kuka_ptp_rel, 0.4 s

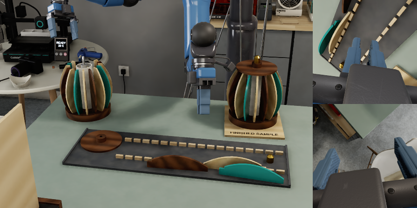R joints -28 58 55 33 -104 -105, 599 199 1072, -17 50 -85, 61 73 31, 94. L joints 92 19 116 1 -110 -80, 64 712 998, -1 42 -91, 21 -89 -41, 17. Torso joints 670. Base. Camera 117 1900 1593, 6 -90 -43, -100 -6 -2

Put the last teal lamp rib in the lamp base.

L: PTP_REL {A1 4.17, A2 11.10, A3 -20.21, A4 -6.89, A5 2.33, A6 -17.48}
